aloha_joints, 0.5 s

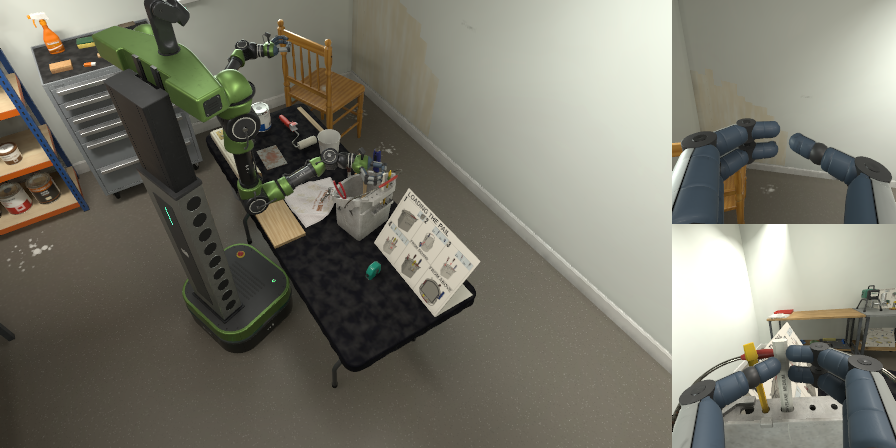R joints 21 -6 113 -66 -37 152, 448 -569 340, -8 -100 -1, -100 8 0, 5, tips 0 -12 129, 12 10 131, -12 10 130. L joints 22 38 64 88 -75 10, 844 327 427, 97 -23 3, -23 -97 -2, 9, tips 0 14 129, 12 -12 130, -12 -12 131. Torso joints 660. Base. Camera -612 -1259 1565, 48 42 -77, 66 -75 -1
[0.382, 0.665, 1.115, 1.533, -1.311, 0.174, 0.07, 0.000, 0.014, 0.129, 0.012, -0.012, 0.130, -0.012, -0.012, 0.131, 0.368, -0.113, 1.969, -1.155, -0.642, 2.656, 0.04, 0.000, -0.012, 0.129, 0.012, 0.010, 0.131, -0.012, 0.010, 0.130, 0.660, 0.000, 0.000, 0.000]

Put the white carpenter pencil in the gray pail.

[0.382, 0.665, 1.115, 1.533, -1.311, 0.174, 0.07, 0.000, 0.014, 0.129, 0.012, -0.013, 0.130, -0.012, -0.012, 0.131, 0.367, -0.122, 1.906, -1.247, -0.617, 2.770, 0.00, 0.000, -0.003, 0.124, 0.012, 0.003, 0.127, -0.012, 0.004, 0.127, 0.660, 0.000, 0.000, 0.000]
